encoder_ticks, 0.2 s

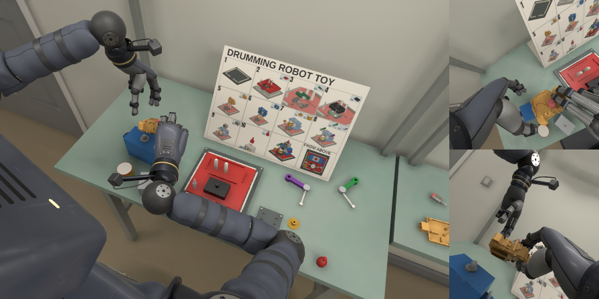R joints 46 20 -74 127 -32 -82 72, 507 38 970, 77 22 -60, 60 7 79, 22, tips 15 28 124, 24 65 125, 6 65 125, -11 43 56, -22 42 51. L joints 92 34 -75 89 88 -94 51, 544 119 1000, -45 -8 -89, -89 12 44, 76, tips 15 -1 124, 24 -92 125, 6 -92 125, -10 -41 66, -21 -39 59. Torso joints 616. Base. Camera 36 -214 1591, 59 12 -80, 27 -96 5
2567,2275,1209,3491,1680,1117,2871,22,15,28,124,24,65,125,6,65,125,-11,43,56,-22,42,51,3093,2439,1196,3064,3045,981,2632,76,15,-1,124,24,-92,125,6,-92,125,-10,-41,66,-21,-39,59,616,0,0,2048

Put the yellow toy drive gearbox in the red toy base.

2579,2331,1310,3548,1903,1043,2835,7,19,61,111,22,50,119,5,49,118,-11,44,55,-21,41,52,3082,2479,1210,3096,3001,1050,2461,76,15,-1,124,24,-92,125,6,-92,125,-10,-41,66,-22,-40,60,617,0,0,2048
